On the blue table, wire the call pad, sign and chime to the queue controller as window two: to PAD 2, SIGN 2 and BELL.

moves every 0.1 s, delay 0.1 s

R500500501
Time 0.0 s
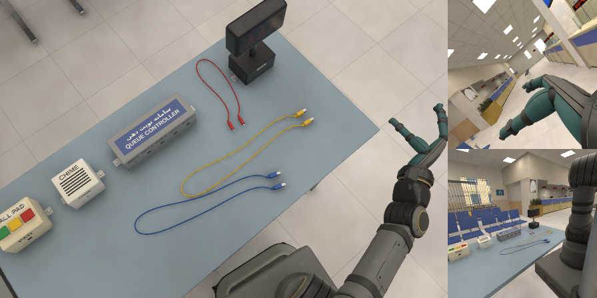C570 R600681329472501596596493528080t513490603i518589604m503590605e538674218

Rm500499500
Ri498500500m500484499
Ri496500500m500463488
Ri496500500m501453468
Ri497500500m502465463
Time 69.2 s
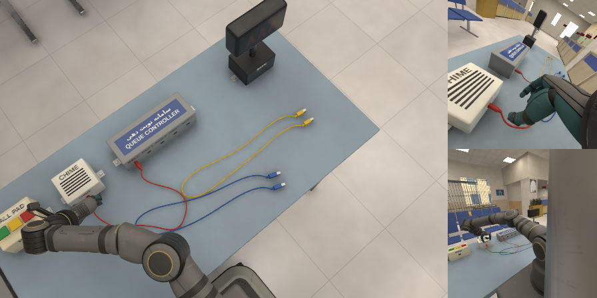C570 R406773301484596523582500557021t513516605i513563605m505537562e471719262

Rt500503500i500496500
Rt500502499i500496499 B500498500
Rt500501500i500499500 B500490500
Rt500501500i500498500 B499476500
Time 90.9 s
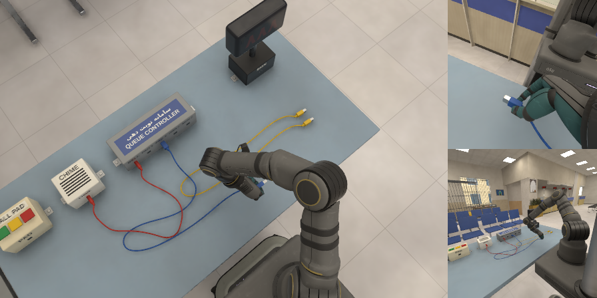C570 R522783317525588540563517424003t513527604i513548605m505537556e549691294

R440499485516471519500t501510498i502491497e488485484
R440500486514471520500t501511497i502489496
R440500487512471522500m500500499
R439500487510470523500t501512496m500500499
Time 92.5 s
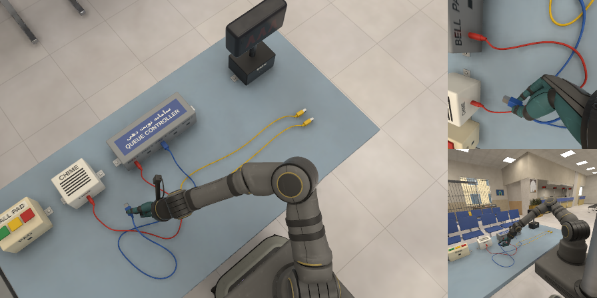C570 R429782297403519485518598507002t513528604i514548606m505538553e540712305

R476501501493488509500t502511497
hold
R499501502t502509498i501490497
Rt502506499i501494498
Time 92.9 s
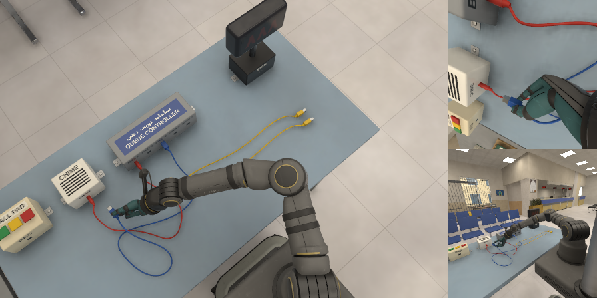C570 R423781297404511473510599502002t513528604i514548606m505538553e541726309

Rt501505498i501495498m500500501
Rt501505498m500500502
hold
R501500500t500505499
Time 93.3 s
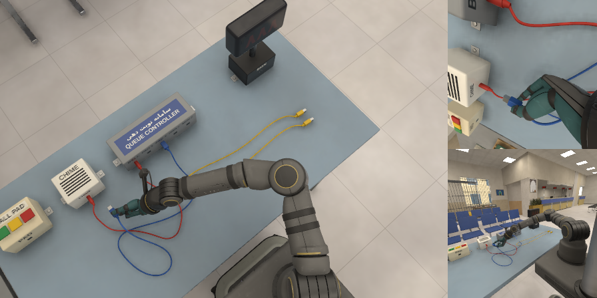C570 R423782297404510474510599502003t514527604i514549605m505538555e541727309

hold
hold
R501500501
hold
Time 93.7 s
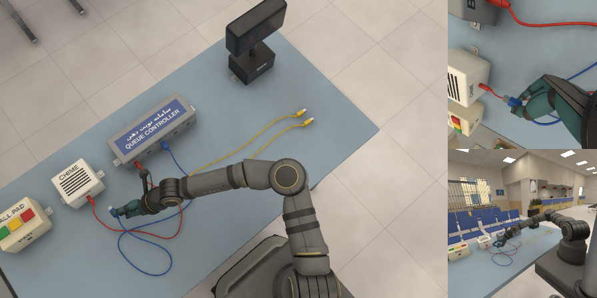C570 R423782297404510474510599502003t514527605i514549605m505538555e541727309

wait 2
B500503500
B500512500
B500526500
B501539499
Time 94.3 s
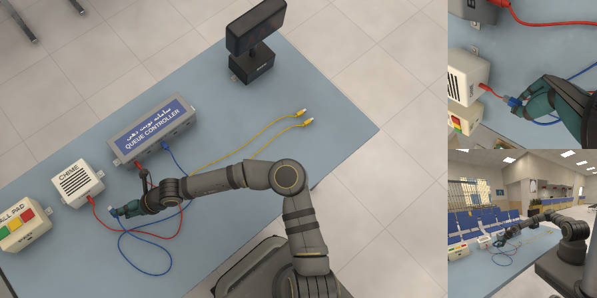C570 R423782296404510474510599502003t514527605i514549605m505538555e540727308

B501551499
B501559499
B501564499
B501566499
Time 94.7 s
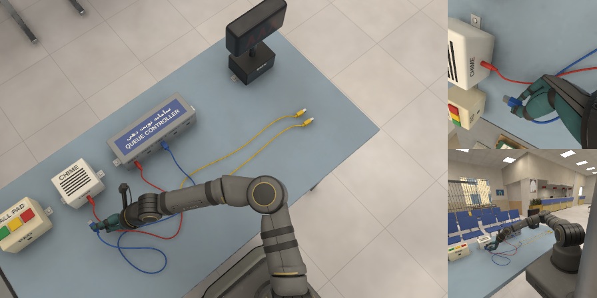C570 R405782282404510474510599502003t514527605i514549605m505538555e520727292

B501565499
B501561499
B501553499
R501499501 B501542500
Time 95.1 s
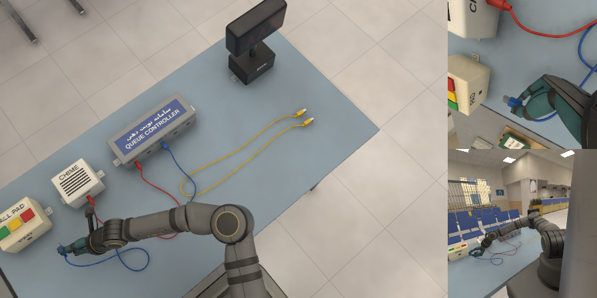C570 R387782268404510474510599502003t514527605i514549605m505538555e505727280

B500529500
B500515500
hold
hold
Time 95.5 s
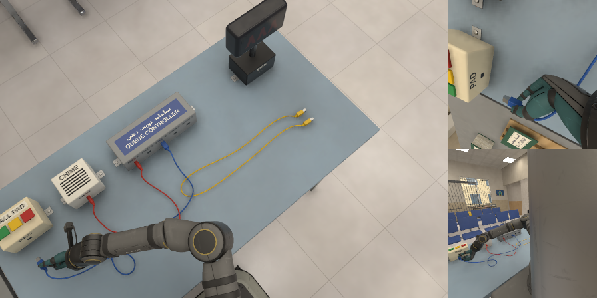C570 R377782260404511474510599502003t514527605i514549605m505538555e495727271

hold
hold
R493508508
R487515516
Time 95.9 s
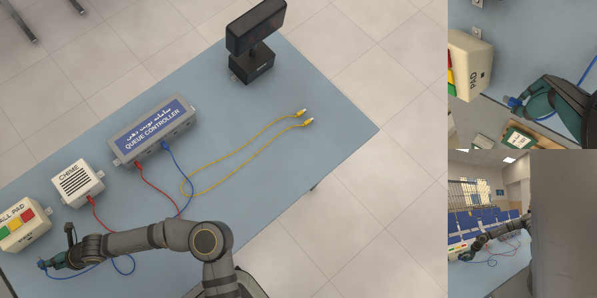C570 R377782260404510474510599502003t514527605i514549605m505538555e494727271

R481520522
R481518523t501507498i500494498m500499501
R483513521t501508498i501493498
R487507517t501509497i501492497m500500499
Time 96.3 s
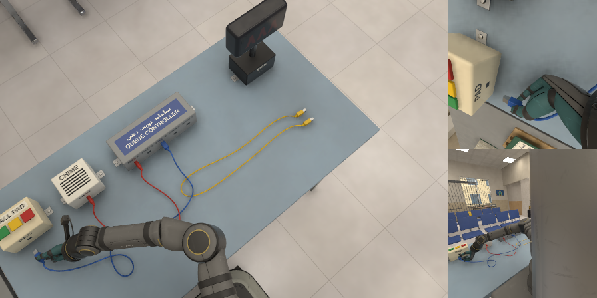C570 R371788267404510474510599502003t514527605i513549605m505537555e489736271

R492502511t501510497i501490497
Rt501511497i502489497m500500498
Rt501507498i501493498m500501498
Rt501505499i501495499m500500499
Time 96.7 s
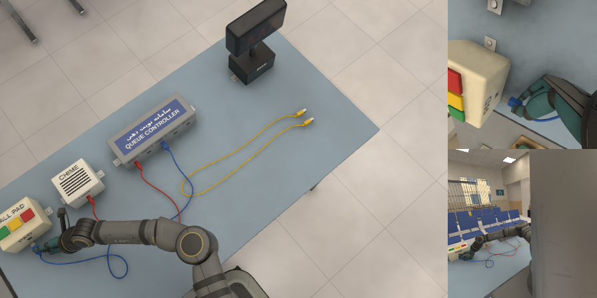C570 R367790271404510474510599502002t514528604i513549606m505537554e486740270

Rm500500501
Rt500505499i501494498m500499502
hold
R500498500
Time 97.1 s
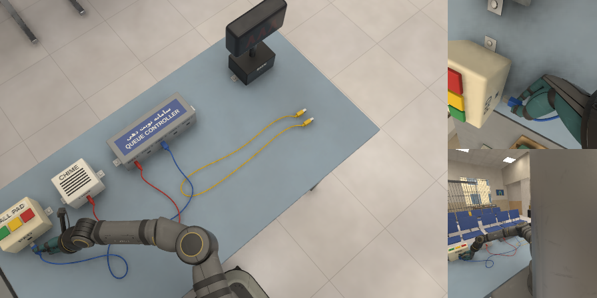C570 R367790271404510474510599502003t514528605i513549606m505537554e486740270

hold
hold
R500499500
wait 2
R499500502502505501500
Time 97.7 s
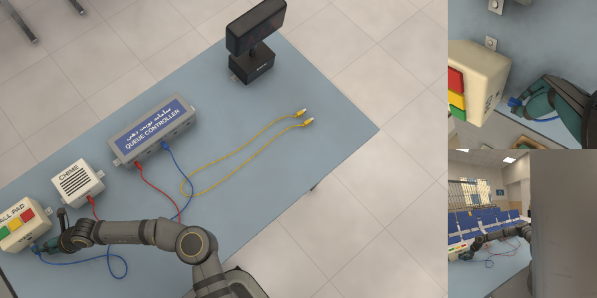C570 R367789271404510474510599502003t514527605i513549606m505537555e486739270

R498500504504509503500
R497499505
R498499505
R497500505500501500500
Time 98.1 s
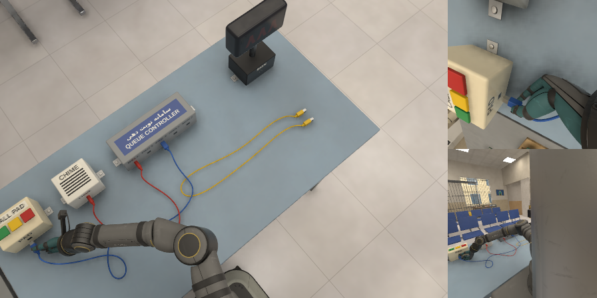C570 R366789273402508482508600505003t514527605i513549606m505537555e485736269

R497500505
R497499504
R497499504
R498499503
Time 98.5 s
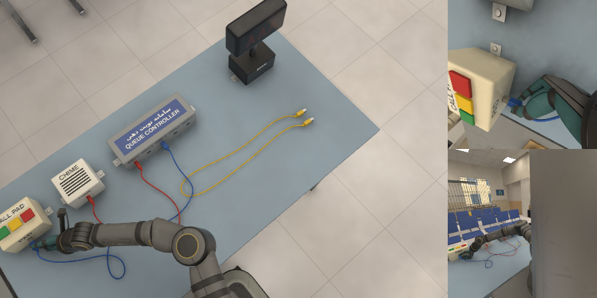C570 R365789274402509483508600505003t513527605i513549606m505537555e484737269

hold
Rt502506498m500500501
Rt502507498i501493498
Rt502508497i501492497m500501499
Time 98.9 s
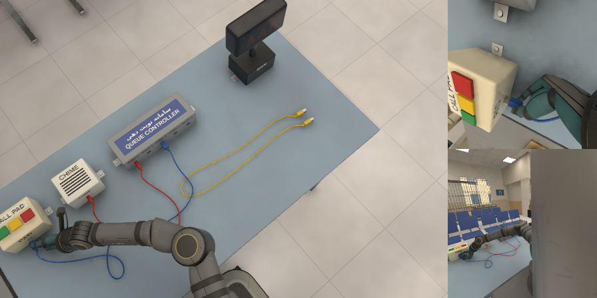C570 R365789275402509483508600504003t513527605i513549606m505537555e484737269

Rt502512496i502488496
R499499502t503522491i504478490m500500499
R499498503t505532483i507468481
R497498504t505534481i507466479m500500499
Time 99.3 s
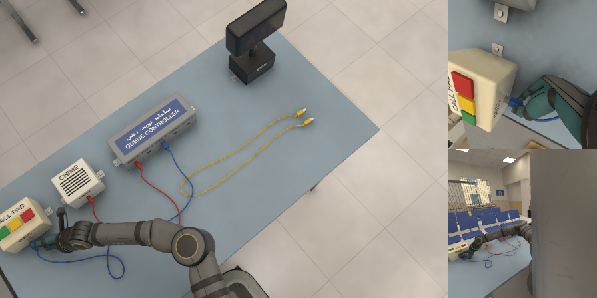C570 R365789275402509483508600504002t513529604i514548606m505538555e484737269

R496497505
R495497506i508466478
R495496506t506532482m500500499
R495496506
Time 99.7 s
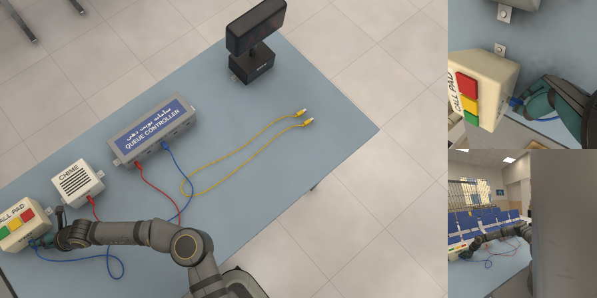C570 R364789275402509482508600504000t513530603i513549606m505538554e483738269

R495496507
R495497507
R495497507
R495497507
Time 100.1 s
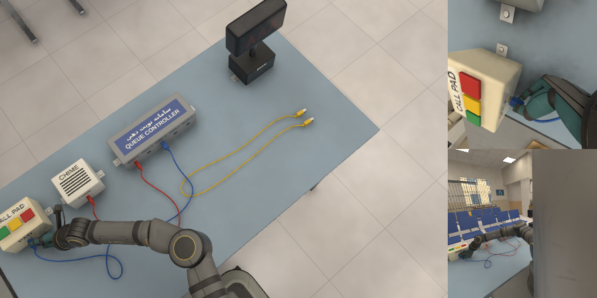C570 R363789276402509482509600504000t512531603i513549606m505537553e482739268

Rt506531483
hold
hold
hold
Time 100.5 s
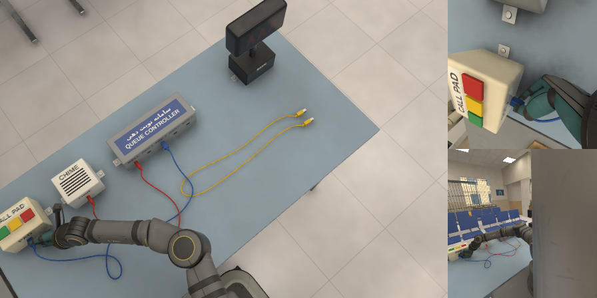C570 R362789277402509482509600504000t511531603i513550606m505537553e481739268

R498498502
R500499501
R501499499
R501499498
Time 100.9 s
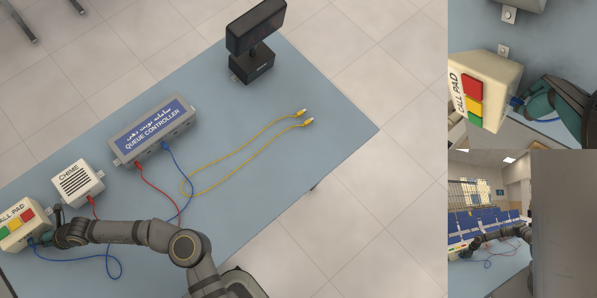C570 R363789277402509482508600504000t512531603i513549606m505537553e481739268

R501499498
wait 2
Rt503525488i506472485
Rt501509497i502490497
Rt500499500i500501500
Rt500499500i500501500
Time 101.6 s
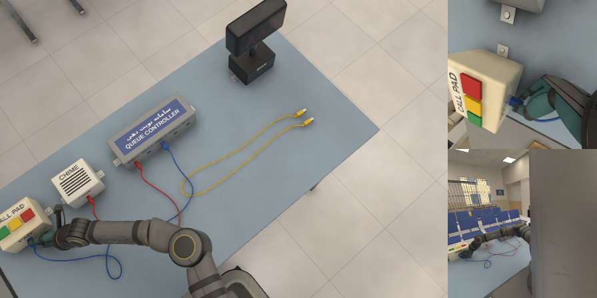C570 R363789276402509483508600505001t513530603i513550606m505537553e482738268

Rt500498500i500501500
Rt500498500i500501500
Rt499495500i499504499m500500501
Ri499504499m500499504
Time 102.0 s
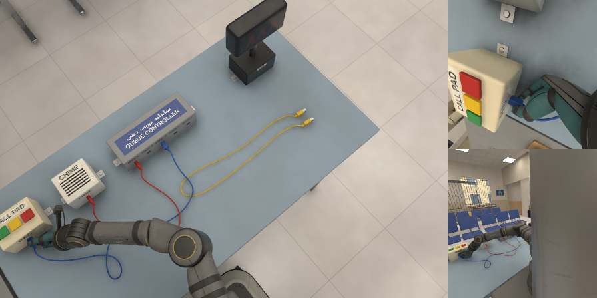C570 R363789276402509483508600505005t513527604i513553606m505537553e482738268

hold
Rt500499501i500501500m500499506
R501499500501500499500i500499500
R505497500504500495500m500500504
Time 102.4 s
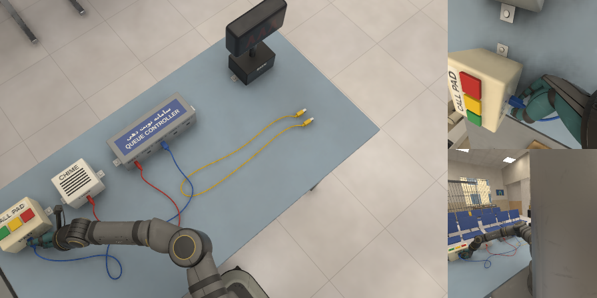C570 R363789276402509483508600505010t512524604i513556605m505536559e482738268

R509494499509500489500
R515488499515500482500m500500502
R518480497519500476500m500501501
R520468496523500471500
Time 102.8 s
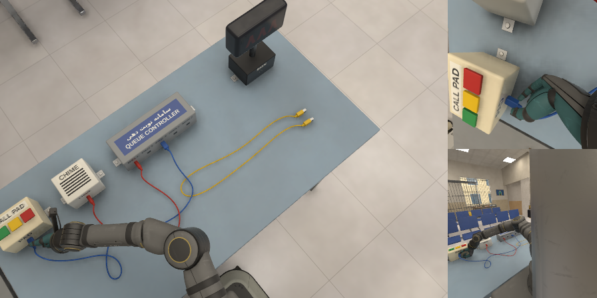C570 R366787276404525485523596517009t512524605i513556606m506536562e481729268

R519462494525501469500
R512469495519501477500
R506484497
hold
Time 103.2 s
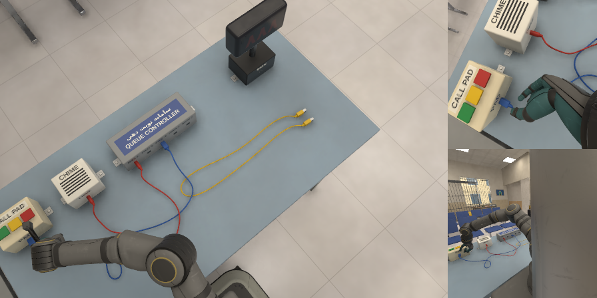C570 R373777274418557496551576540009t512524605i513555605m506537562e475711260

hold
R500499500
hold
B500496500
B500490500
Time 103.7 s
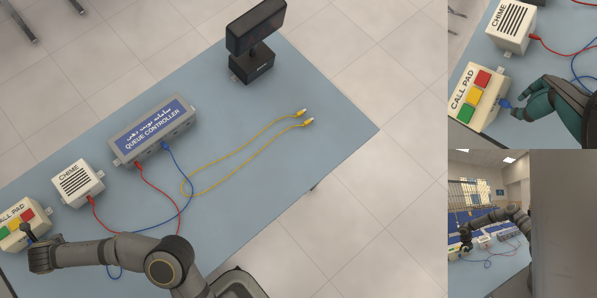C570 R373776274418558497552575541010t512524605i513555605m506537562e474710259

B500482500
B500474500
B500465501
B500458501
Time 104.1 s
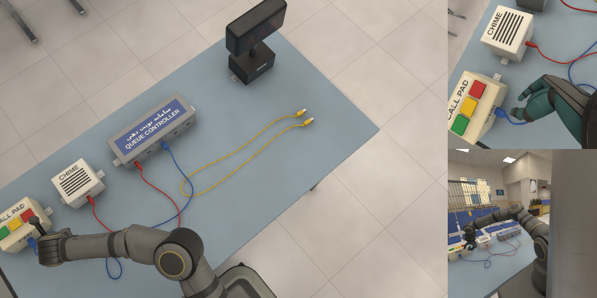C570 R379776279418558497552575541010t512524605i513555605m506537562e479710263

B500452501
B500446500
B499440500
B499436501
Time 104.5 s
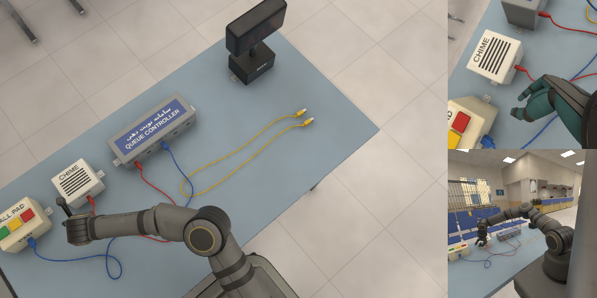C570 R395776292418558497552575541010t512524605i513555605m506537562e493710275

B500432501
B500428501
B500425501
B500424501
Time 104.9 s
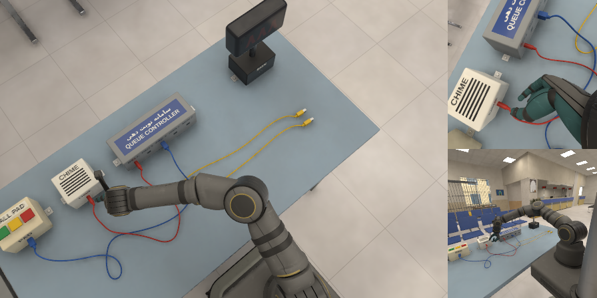C570 R416776310418558497552575541010t512524605i513555605m506537562e514710292

B500423501
B500423501
B500424501
B499427501
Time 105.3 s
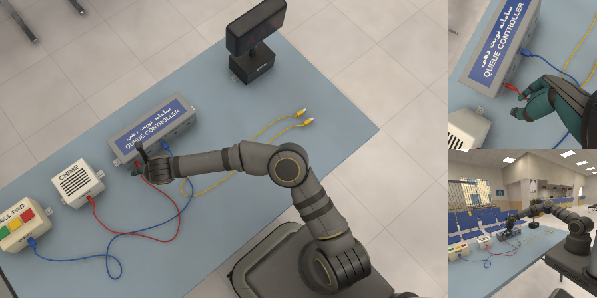C570 R440776329418558496551575541010t512524605i513555605m506537562e538710312

B499429501
B500432500
B500436500
B500442501
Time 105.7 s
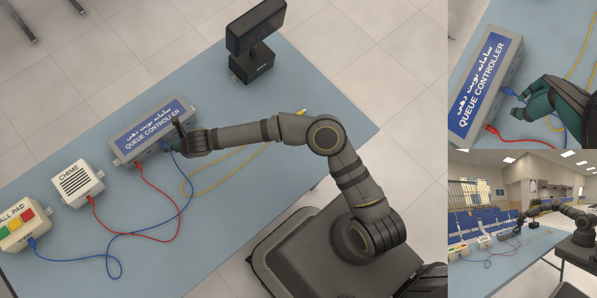C570 R462776347418558496551575541010t512524605i513555605m506537562e561710331

B500448501
B500454501
B500460500
B500467500
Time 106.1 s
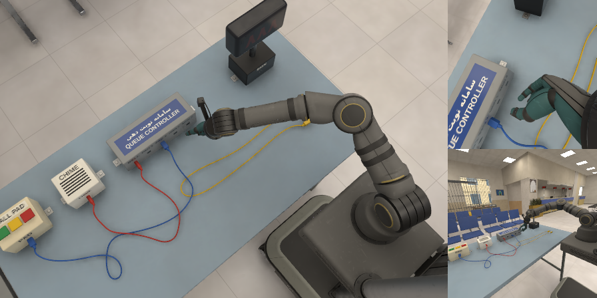C570 R478776360418558496551575541010t512524605i513555605m506537562e578710345

B500475500
B500483500
B500491500
hold
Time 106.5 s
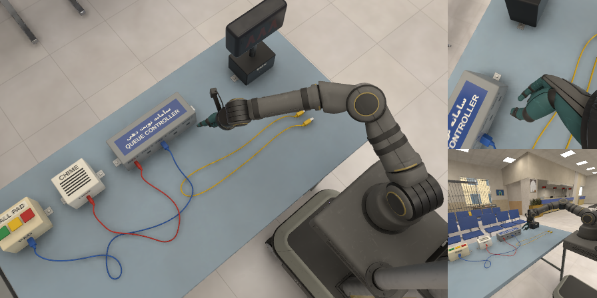C570 R486776367418558496551576541010t512524605i513555605m506537562e587710352

hold
hold
hold
R502499501500501500500
R511500502502507497500t500498500i500502500
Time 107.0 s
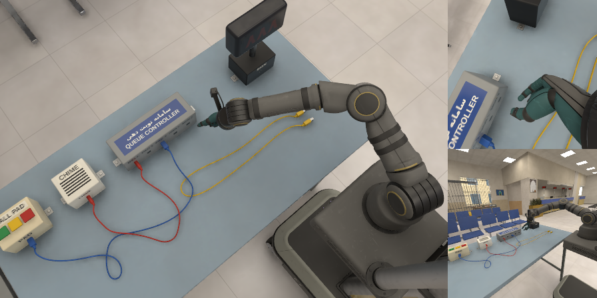C570 R485776366418558496551575541010t512524605i513555605m506537562e587710352

R522500503504514493500
R533501504506522489500
R539501505506526486500
R544502506506530483500
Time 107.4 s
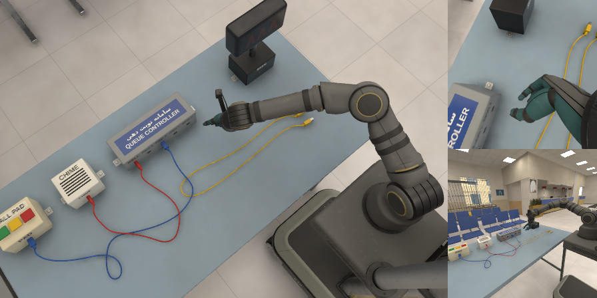C570 R494777368425564514565568534012t512522605i513557605m506537562e587704349

R546501507504532481500
R547501508503533481500
R547502508501533480500
R547502509499534480500
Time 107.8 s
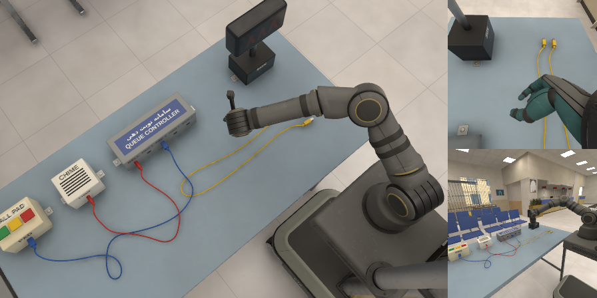C570 R511778372451577542586550507012t512522605i513557605m506537562e583703346

R547503510497534480500
R546503510495534481500
R547503511493533481500
R547503512491533482500
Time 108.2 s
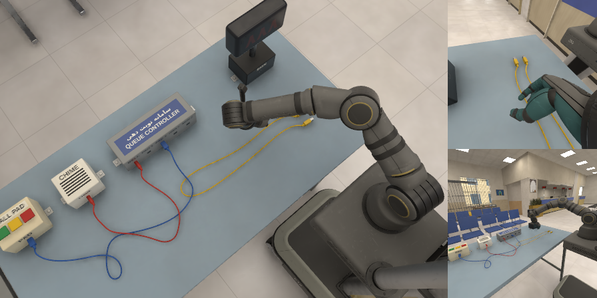C570 R527779375486585551591531473012t512522605i513557605m506537562e581706346

R547504512490533483500
R545505512489531485500
R541507511489529487500
R535511510489525490500
